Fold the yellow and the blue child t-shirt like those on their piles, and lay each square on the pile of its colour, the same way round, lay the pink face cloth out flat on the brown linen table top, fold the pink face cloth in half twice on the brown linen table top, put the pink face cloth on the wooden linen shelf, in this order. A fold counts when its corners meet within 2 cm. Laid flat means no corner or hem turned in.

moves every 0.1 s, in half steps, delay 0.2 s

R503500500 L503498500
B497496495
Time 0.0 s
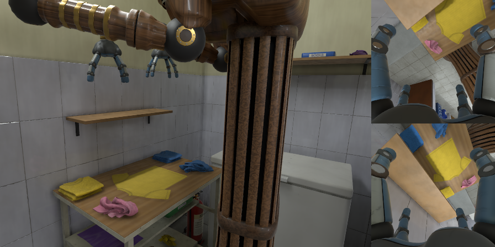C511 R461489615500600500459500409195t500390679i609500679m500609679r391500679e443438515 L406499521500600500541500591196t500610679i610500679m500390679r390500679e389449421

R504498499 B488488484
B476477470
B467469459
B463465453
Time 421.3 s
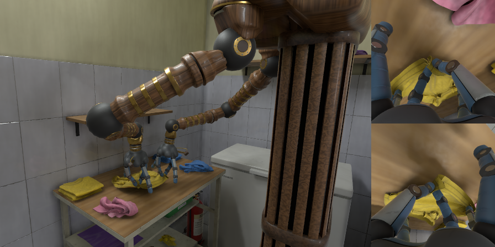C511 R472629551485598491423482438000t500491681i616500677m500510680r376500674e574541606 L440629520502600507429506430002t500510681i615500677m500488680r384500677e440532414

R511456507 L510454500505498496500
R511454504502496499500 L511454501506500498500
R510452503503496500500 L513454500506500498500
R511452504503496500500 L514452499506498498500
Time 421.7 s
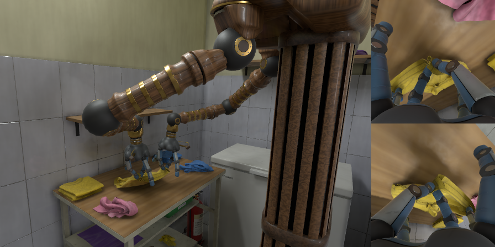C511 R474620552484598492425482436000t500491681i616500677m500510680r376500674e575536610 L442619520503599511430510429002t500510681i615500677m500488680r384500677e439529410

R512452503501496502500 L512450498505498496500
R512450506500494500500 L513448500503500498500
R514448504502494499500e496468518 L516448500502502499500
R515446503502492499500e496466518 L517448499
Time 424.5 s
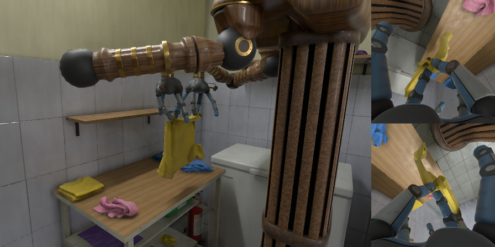C511 R518537539495599484463483409000t500491681i616500677m500510680r376500674e584494629 L489538501513599509418516446002t500510681i615500677m499488681r384500677e428493408

R532480480496486495500 L534480478498510494500
R520492487498488497500 L523488484499510496500
R513508490498492497500 L515502490498508497500
R508522491499496498500 L511518494
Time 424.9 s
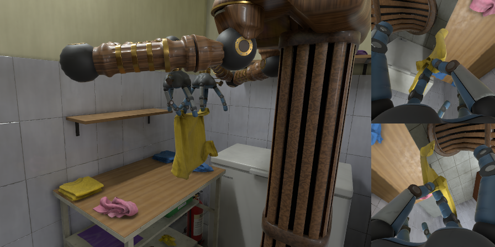C511 R525533535499598482473482406000t500491681i616500677m500511680r376500674e583492630 L497533496517598507414518452002t500510681i615500677m499488681r384500677e427490409

R506536495499496498500 L506534495499502498500
R506548495499496498500 L506546495500504497500e510544490
R505558496 L506556495e512552486
R505564496500496500500 L505564496500504500500e510550484
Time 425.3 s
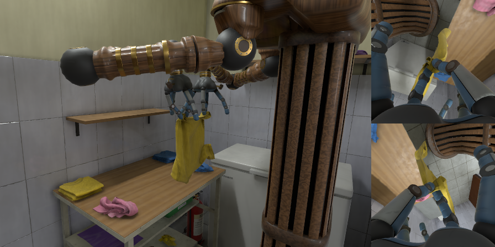C511 R526541534501598480475481405000t500491681i616500677m500510680r376500674e585498629 L498540495519598505413519454002t500510681i615500677m499488681r384500677e428496409

R506570498 L505570496
R506572498500498500500e526544495 L505572496500502500500
R503572498498496501500e525540493 L503572498500504500500
R503572498 L503572498
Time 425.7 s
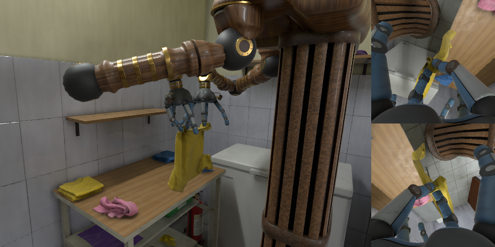C511 R527557533502598480477481405000t500491681i616500677m500511680r376500674e589508627 L499556495520598505412520456002t500510681i615500677m499488681r384500677e431506405

R504568499501498502500 L503570498501502502500
R503564498501498502500 L502566496500504500500
R502560499500498500500 L502562496
R502554499500498500500 L502556499
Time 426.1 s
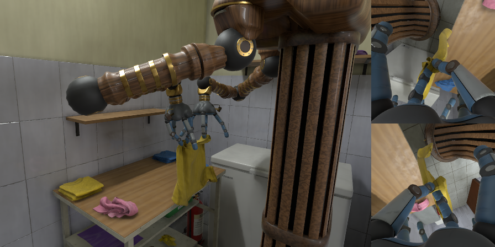C511 R527572533502598479480480404000t500491681i616500677m500511680r376500674e594517625 L499572494520598504411520459002t500510681i615500677m499488681r384500677e434515402

R503550500500498500500 L500550500
R503548500 L499548498500500500500
R500546500500500500500 L499546498
R500544500 L500544500
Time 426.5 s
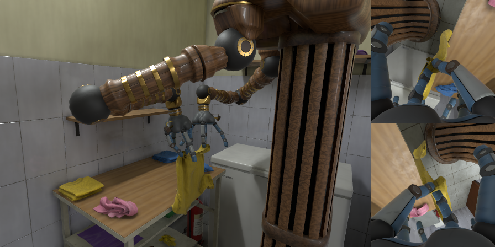C511 R527584533503598478481479404000t500491681i616500677m500511680r376500674e597523623 L499584494521598503411520459002t500510681i615500677m499488681r384500677e437520400

R500542500 L500544500500500500500
R498542501500500500500 L498542501e512522496
R500540503499500498500 L498540501500500497500
R500538503 L498538501
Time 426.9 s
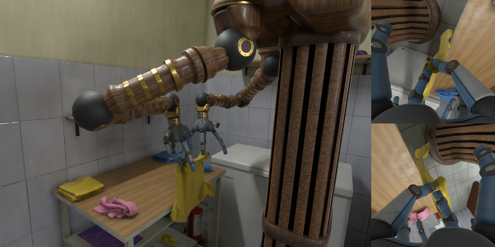C511 R527594533504597478481479404000t500491681i616500677m500511680r376500674e599527621 L498594495521598503411521459002t500510681i615500677m499488681r384500677e439525399

R500536500 L497536500
R498534501 L497536500
R498532501500500500500 L498532501500500500500
R498530501 L500530500
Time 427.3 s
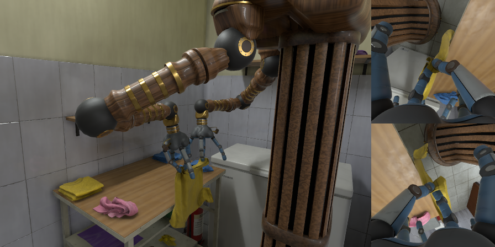C511 R526603534504597478481479404000t500491681i616500677m500511680r376500674e600530620 L498603495523597503411522459002t500510681i615500677m499488681r384500677e441528398

R498528501 L498528501
R498526501500500500500 L498526501500500500500
R500516500 L500516500
hold
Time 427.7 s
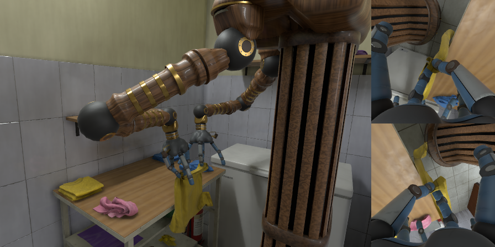C511 R525610535505597477481478404000t500491681i616500677m500511680r376500674e600532618 L497610496523597502411522459002t500510681i615500677m499488681r384500677e443530398

hold
hold
R501500502 L500500500
R495504507499500498500 L492504503
